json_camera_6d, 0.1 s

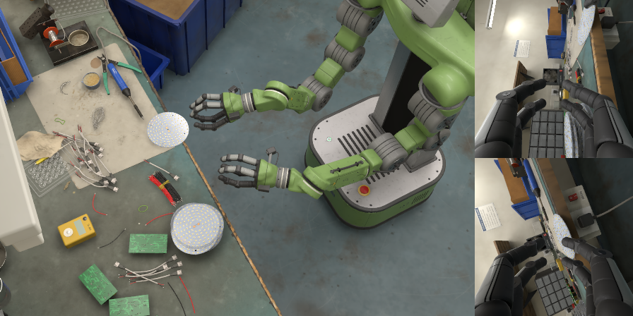R -126 -130 1937, -96 23 14, 25 66 71, 25, tips 18 -21 147, 18 20 146, -18 20 146, -18 -20 147. L -36 31 1790, -99 -15 6, -1 47 88, 25, tips 18 20 147, 18 -20 147, -18 -20 147, -18 20 147. Camera 2454, 0 -47 -88
{"right": {"position": [-0.126, -0.130, 1.937], "rotation": [-0.070, -0.720, 0.691, 0.254, 0.657, 0.710], "gripper": 0.025, "thumb": [0.018, -0.021, 0.147], "index": [0.018, 0.020, 0.146], "middle": [-0.018, 0.020, 0.146], "ring": [-0.018, -0.020, 0.147]}, "left": {"position": [-0.036, 0.031, 1.790], "rotation": [0.164, -0.871, 0.463, -0.014, 0.467, 0.884], "gripper": 0.025, "thumb": [0.018, 0.020, 0.147], "index": [0.018, -0.020, 0.147], "middle": [-0.018, -0.020, 0.147], "ring": [-0.018, 0.020, 0.147]}}

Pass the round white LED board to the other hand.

{"right": {"position": [-0.119, -0.127, 1.953], "rotation": [-0.112, -0.797, 0.593, 0.144, 0.578, 0.803], "gripper": 0.025, "thumb": [0.018, -0.021, 0.146], "index": [0.018, 0.021, 0.146], "middle": [-0.018, 0.021, 0.146], "ring": [-0.018, -0.020, 0.146]}, "left": {"position": [-0.036, 0.031, 1.792], "rotation": [0.173, -0.869, 0.464, 0.003, 0.471, 0.882], "gripper": 0.024, "thumb": [0.018, 0.020, 0.147], "index": [0.018, -0.020, 0.147], "middle": [-0.018, -0.020, 0.147], "ring": [-0.018, 0.020, 0.147]}}
